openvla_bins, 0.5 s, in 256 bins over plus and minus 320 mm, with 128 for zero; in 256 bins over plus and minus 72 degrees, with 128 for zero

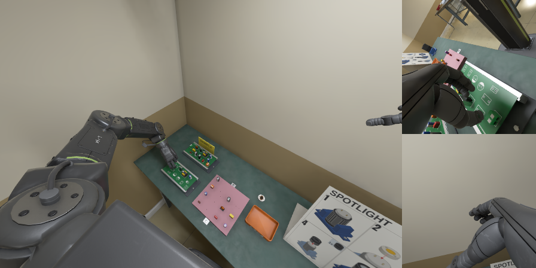R 350 -33 272, -27 -3 96, 93 -25 26, 81, tips 13 -10 103, 18 89 104, 3 90 105, -11 90 102, -24 88 86. L -159 159 792, 16 64 75, -53 -58 61, 32, tips 13 -17 104, 20 -63 105, 5 -61 105, -8 -34 55, -18 -33 50. Base. Camera 757, 0 -69 -73

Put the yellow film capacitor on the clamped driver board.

128 128 128 128 128 128 255 128 128 128 128 128 128 128 128 128 128 128 128 128 128 128 172 153 102 134 123 117 103 128 128 128 128 128 128 128 128 128 128 128 128 128 128 128 128 128 128
